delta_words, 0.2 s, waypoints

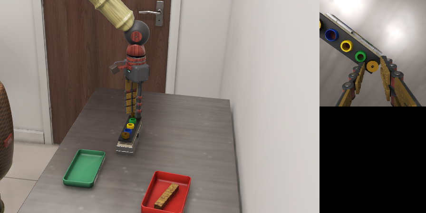R -54 657 1286, 0 100 -1, -53 1 85, 33. Camera 747, 2 45 90, 100 -5 0

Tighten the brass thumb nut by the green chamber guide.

R right 0 ccw 29
